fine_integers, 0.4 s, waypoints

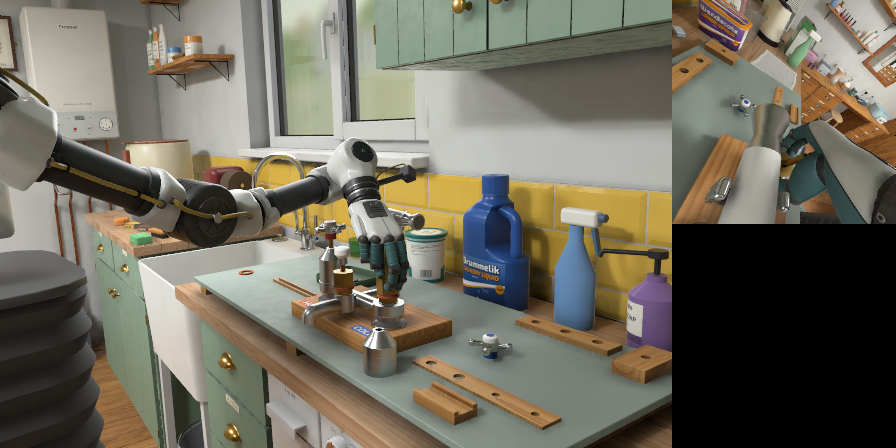R 581 -261 147, 0 -1 -100, -35 -94 1, 29, tips 15 24 124, 24 68 125, 6 68 125, -10 43 56, -22 42 51. Base. Camera -80 -934 416, 63 76 -18, 77 -64 -4
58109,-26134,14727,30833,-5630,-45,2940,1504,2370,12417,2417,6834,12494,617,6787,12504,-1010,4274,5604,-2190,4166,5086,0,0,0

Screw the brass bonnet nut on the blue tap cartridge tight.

58140,-26155,14699,31384,-3,-3,4212,1513,1727,12441,2435,7555,12495,655,7620,12512,-1010,4274,5904,-2190,3966,5486,-2,2,-7
